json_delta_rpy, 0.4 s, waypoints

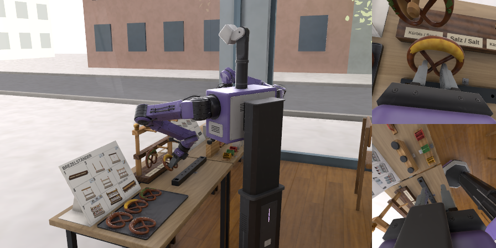R 432 -238 373, 0 0 -100, -95 -32 0, 35. L 402 204 88, 46 31 -83, 50 -87 -5, 33. Base. Camera -1174 1157 792, 81 -54 -24, -56 -83 -1

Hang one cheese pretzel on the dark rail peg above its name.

{"right": {"position": {"x": -0.3, "y": -0.2, "z": 0.1}, "rotation": {"roll": 0.1, "pitch": 0.0, "yaw": 0.0}}, "left": {"position": {"x": 101.5, "y": -125.1, "z": 18.6}, "rotation": {"roll": 14.2, "pitch": -26.3, "yaw": -3.4}, "grip": 0.32}}
